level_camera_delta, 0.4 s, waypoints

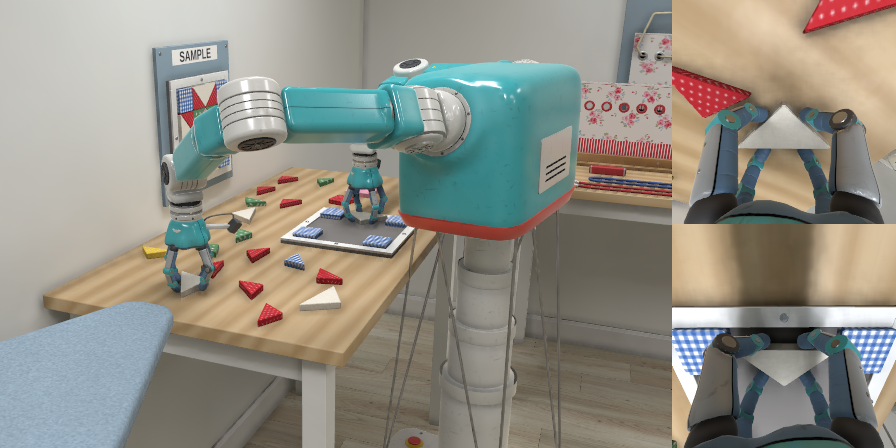R 76 512 1660, 3 100 4, 41 3 -91, 50, tips 0 -29 122, 28 0 122, 0 34 123, -34 0 123. L -273 522 1257, -1 100 0, 83 1 -55, 50, tips 0 32 123, 32 0 123, 0 -31 123, -32 0 123. Base. Camera 535, 0 31 95, 100 -1 0

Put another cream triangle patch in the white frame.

R504495511510500496511t500492501i509500501m500503500r496500500 L500500499500500500479t500475489i465500483m500533483r532500485 B500500500
